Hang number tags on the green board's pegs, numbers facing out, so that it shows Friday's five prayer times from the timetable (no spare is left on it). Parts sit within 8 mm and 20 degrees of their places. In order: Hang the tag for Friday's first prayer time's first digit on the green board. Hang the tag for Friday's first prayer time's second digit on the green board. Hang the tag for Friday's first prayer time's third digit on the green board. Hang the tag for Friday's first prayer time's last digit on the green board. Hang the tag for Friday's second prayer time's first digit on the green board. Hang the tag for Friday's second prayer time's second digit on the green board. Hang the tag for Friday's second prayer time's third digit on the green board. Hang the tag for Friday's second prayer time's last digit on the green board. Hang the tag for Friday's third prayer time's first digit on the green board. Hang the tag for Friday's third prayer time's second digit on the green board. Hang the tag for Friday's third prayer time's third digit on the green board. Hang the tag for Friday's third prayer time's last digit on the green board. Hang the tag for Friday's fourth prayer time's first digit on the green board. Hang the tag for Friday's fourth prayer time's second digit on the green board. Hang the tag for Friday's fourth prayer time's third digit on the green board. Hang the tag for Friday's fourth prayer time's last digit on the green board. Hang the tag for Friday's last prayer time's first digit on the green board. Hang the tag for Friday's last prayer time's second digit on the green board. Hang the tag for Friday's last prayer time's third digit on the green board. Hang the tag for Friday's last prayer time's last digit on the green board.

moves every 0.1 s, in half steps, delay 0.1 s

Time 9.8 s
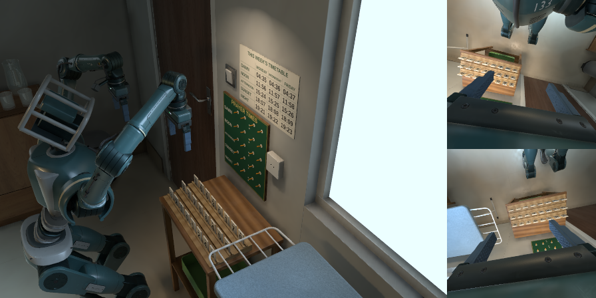C534 R460684538500600500450500587110e419664486 L397690599500600500450500587110e339658642

hold
R500494500 L500494500
R500482500e500482500 L500482500e500482500
R500466500e500464498 L500466500e500464500
R500452500e500454500 L500454500e500454500
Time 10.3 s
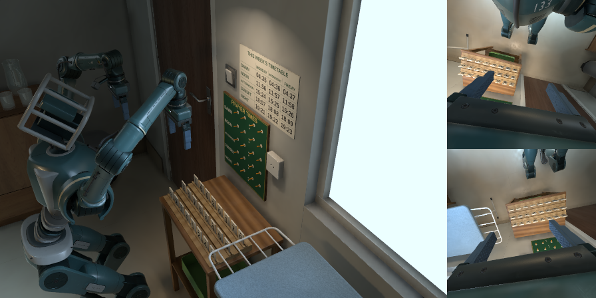C534 R460681538500600500450500587110e419663486 L397688599500600500450499587110e339657642

R500446500e499454506 L500446500e502456498
R500452500e499456504 L500450500e502458498
R500458500e500458500 L500458500e500458500
R500460500e500458498 L500462500e498458500
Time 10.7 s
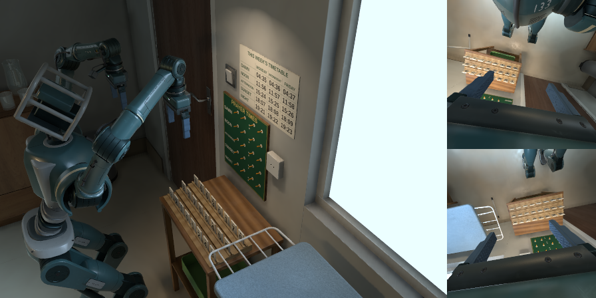C534 R460671538500600500450500587110e419653487 L397677599500600500450500587110e339647641

R500468500e501460494 L500468500e498458502
R500482500e501472492 L500482500e497470504
Le500490502
L500500500
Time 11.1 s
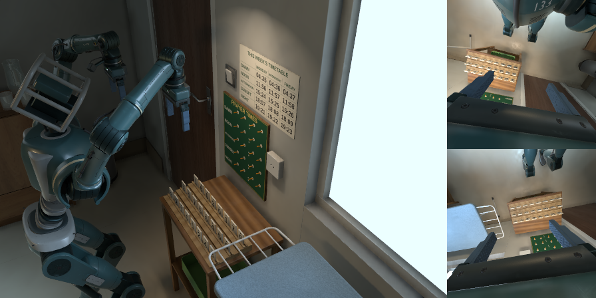C534 R460665538500600500450500587110e419645486 L396671599500600500450499587110e339639642

R500500500
hold
hold
E505489
E515468
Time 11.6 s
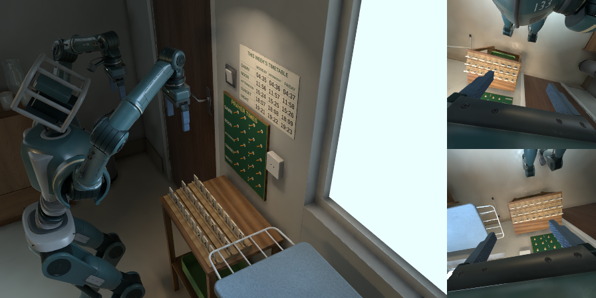C534 R460665538500600500450500587110e419645486 L396671599500600500450500587110e339639642

E524448
E526445
E518461
hold
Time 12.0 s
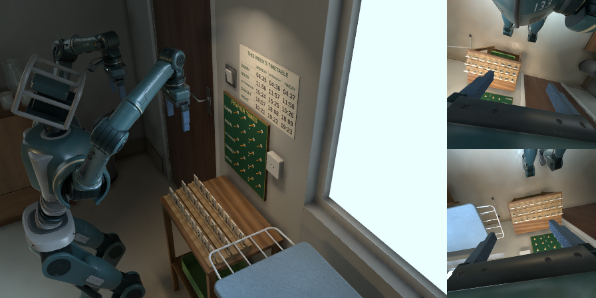C534 R460665538500600500450500587110e419645486 L396671599500600500450500587110e339639642

hold
hold
hold
hold
hold
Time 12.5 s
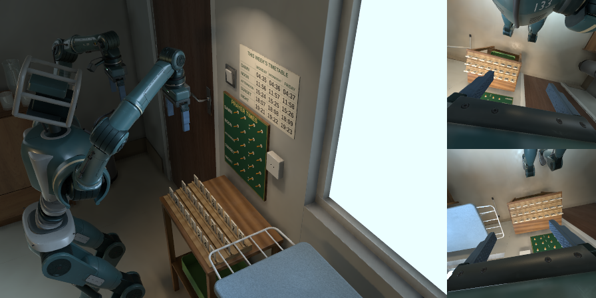C534 R460665538500600500450500587110e419645486 L396671599500600500450500587110e339639642

hold
R500500500502502500500
R502502500504504501500
R504506501506508501500
R503510503510512502500
R505512503514518503500
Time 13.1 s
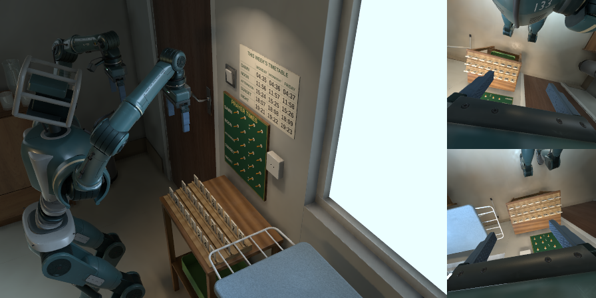C534 R461666538499600503453497588110e419646485 L396671599500600500450500587110e339639642

R505512503519522507500
R507514506522528510500e498510473
R509516506524532510500e497512470
R508516508528536513500e498518467
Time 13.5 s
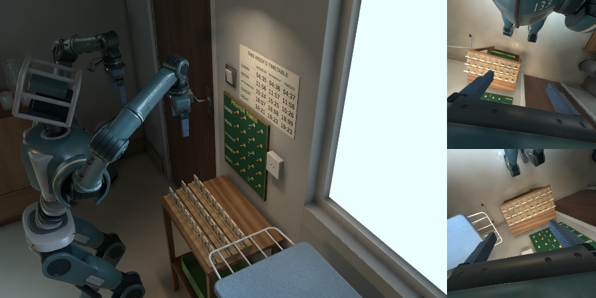C534 R462669539496599516468484593110e419648480 L396671599500600500450500587110e339639642

R510518511531540518500e501524463
R509516515533544525500e501526461
R508514516536548529500e502530457
R510512517538550536500e501536455
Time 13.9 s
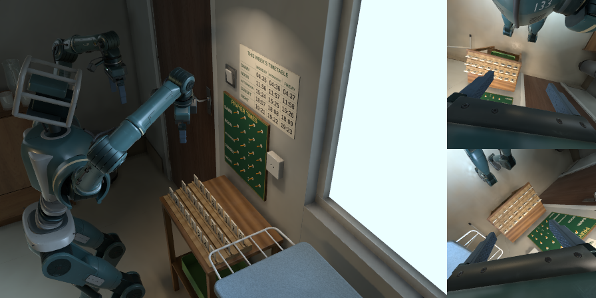C534 R464672541491592539500461592110e419653472 L397671599500600500450500587110e339639642

R512510517541552543500e501540455
R514506518541554551500
R514500518543556558500
R516498518543556566500
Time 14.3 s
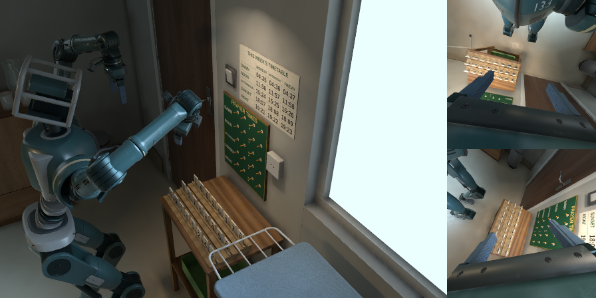C534 R466674545486572568548445568110e419661463 L396671599500600500450500587110e339639642

R520496517545554577500
R525494514547550586500
R531494510546546596500
R533496506547540602500
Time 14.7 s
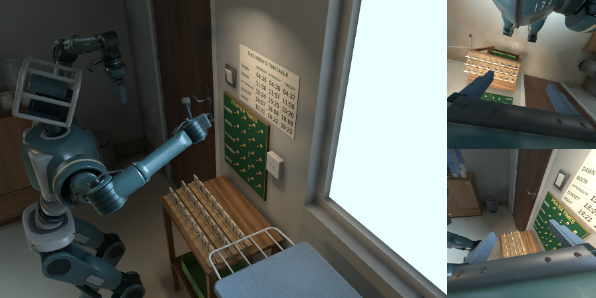C534 R471674549489537592593471523110e420674453 L396671599500600500450500587110e339639642

R538500505547536609500
R542508504547530617500
R545518503546522621500
R544530505547514625500e509582488
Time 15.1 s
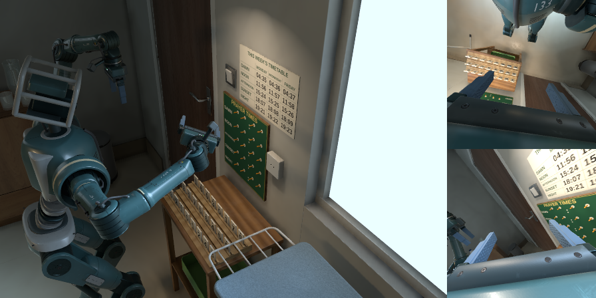C534 R479674550502497600588548499110e421689447 L396671599500600500450500587110e339639642

R541542510548508629500e512584495
R537556515548502631500e511584499
R533574525547498633500e513588507
R530602536546498639500e516596518
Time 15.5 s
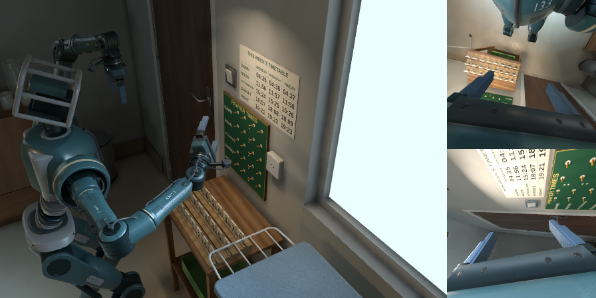C534 R488683552525475593512597523110e423706446 L396671599500600500450499587110e339639642

R529632550539500635500
R523656557523506617500
R514656553504510592500
R503636538491514570500e508558533
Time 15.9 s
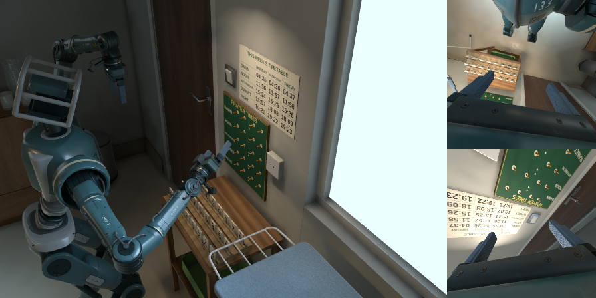C534 R494714564550489586428549548110e427733454 L397671599500600500450499587110e339639642

R497606520484516558500e506534524
R493582504482520549500e504520516
R492568492483522543500
R489560485484524541500
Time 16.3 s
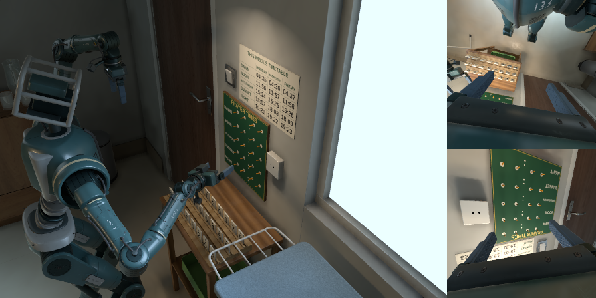C534 R493734567558517580419524553110e428738458 L396671599500600500450499587110e339639642

R488554481485524537500
R487546476486524534500
R484542473488524530500
R484538473489524526500
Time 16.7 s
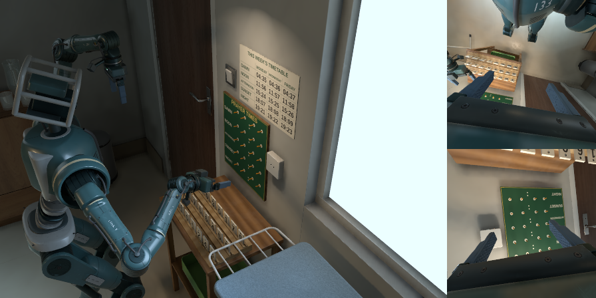C534 R490746563563542565425509566110e429741460 L396671599500600500450499587110e339639642

R484532471488524524500
R484526471489522520500
R482524473491520518500
R483522475492518517500
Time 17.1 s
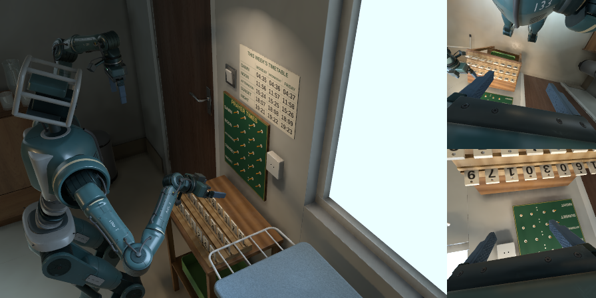C534 R487753557564558550437502578110e429742461 L397671599500600500450500587110e339639642

R487518478492518515500
R488514481493516511500
R490510483496512507500
R491506485496510507500
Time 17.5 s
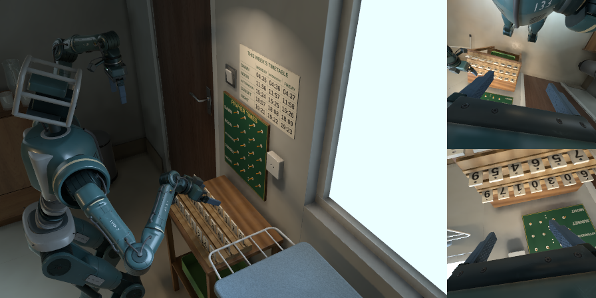C534 R483757553563567539448500585110e430743463 L396671599500600500450500587110e339639642

R495504488497508505500
R496504493497504503500
hold
hold
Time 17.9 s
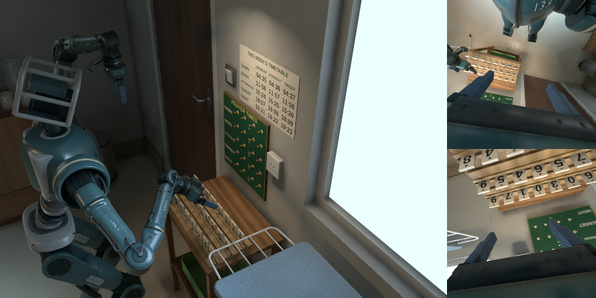C534 R482758550562571533453500588110e430743463 L396671599500600500450500587110e339639642

hold
R506516518500500500460
R512536536500500500460
R516556553500500500460
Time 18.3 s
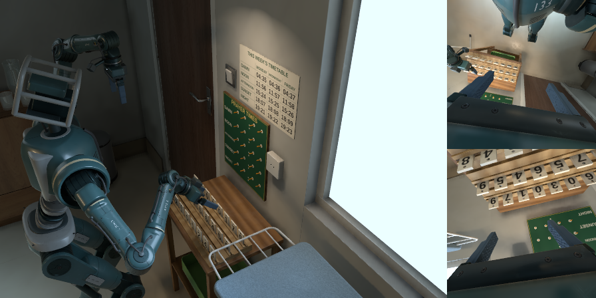C534 R483761552562571533453500588100e430745464 L396671599500600500450499587110e339639642

R519566564500500498460
R520570569500500500461
R520572569
R519572564
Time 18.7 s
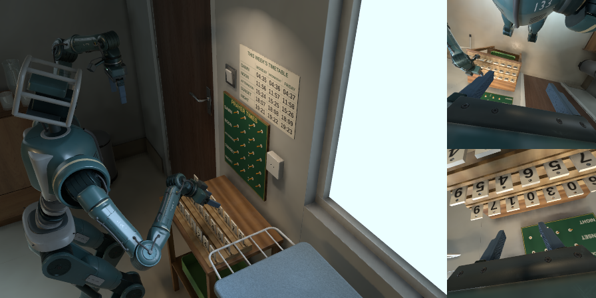C534 R487775566562571533453500588064e431756477 L396671599500600500450499587110e339639642

R516570560
R513556547
R507538529
R503520511
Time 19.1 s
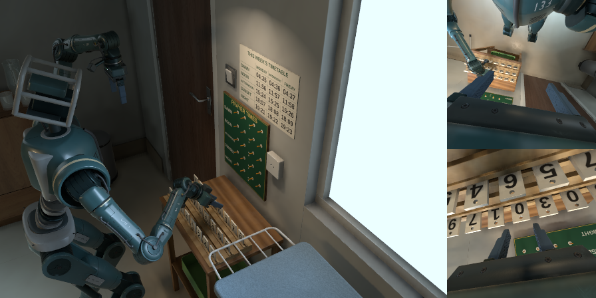C534 R490788577562571533453500588048e431763489 L397671599500600500450499587110e339639642

hold
hold
hold
R502520499
R502538499
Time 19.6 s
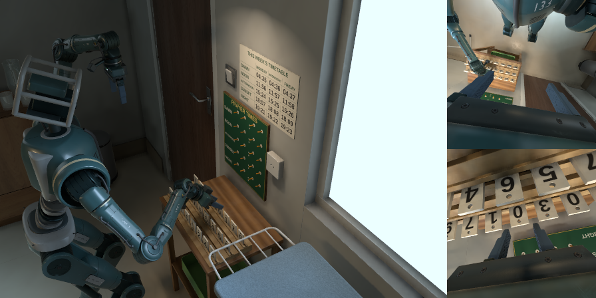C534 R490790578562571533453500588048e430764491 L396671599500600500450499587110e339639642

R502542499
R502532500
R500520500
hold
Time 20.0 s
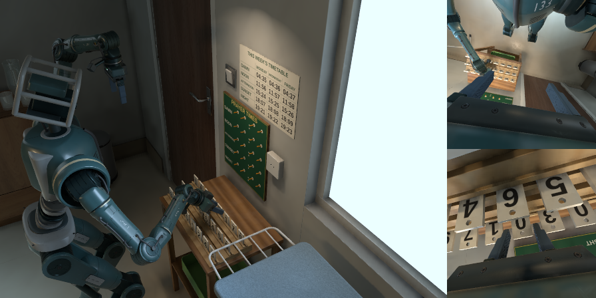C534 R491798578562571533453500588048e428766491 L396671599500600500450500587110e339639642

hold
hold
R500500502500500500482
hold
R500500500
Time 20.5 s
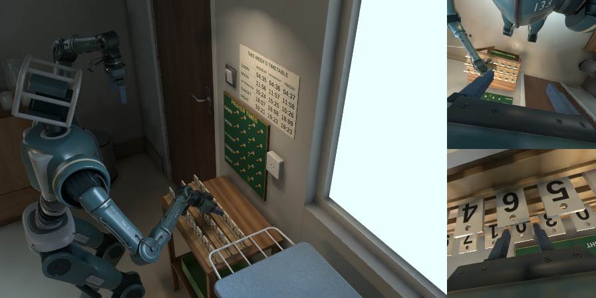C534 R491799578562571533453500588044e428766491 L396671599500600500450500587110e339639642

hold
hold
hold
R500490500
R500472500
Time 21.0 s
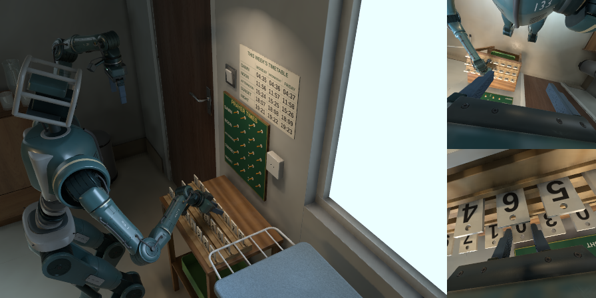C534 R491799578562571533453500588039e428766491 L396671599500600500450500587110e339639642

R501444504
R501416513
R504400526
R505398536e542474545
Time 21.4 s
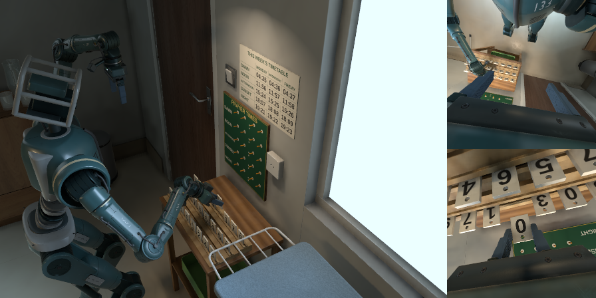C534 R491784580562571533453500588039e431764492 L396671599500600500450499587110e339639642

R505402545e543470558
R508404549
R509406554
R510406558
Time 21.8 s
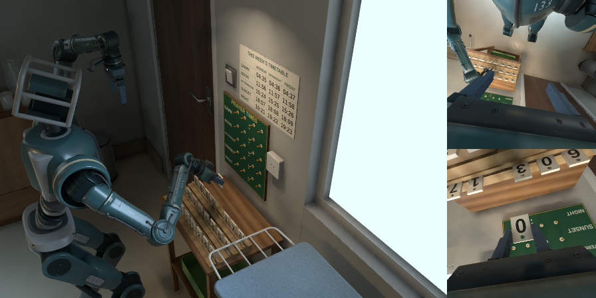C534 R493763590562571533453500588039e440757504 L396671599500600500450499587110e339639642

R510408560500500498500
R509410562
R511414563
R513414565
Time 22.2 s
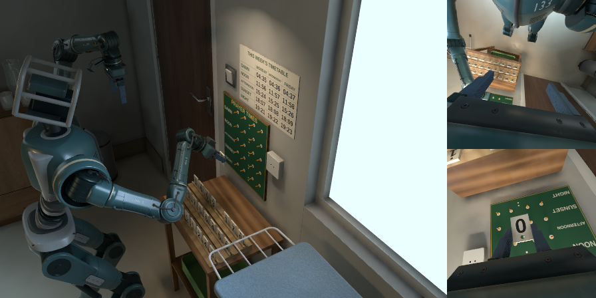C534 R495744603562571533453500588039e446748522 L396671599500600500450499587110e339639642

R514414567
R516414568
R518416568
R520418569
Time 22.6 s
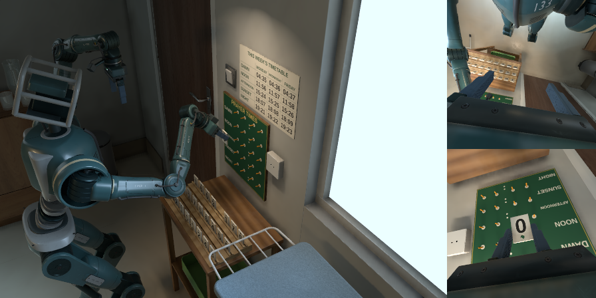C534 R498725617562571533453501588039e448732539 L396671599500600500450499587110e339639642

R522434561
R523454547
R518474527
R510490511
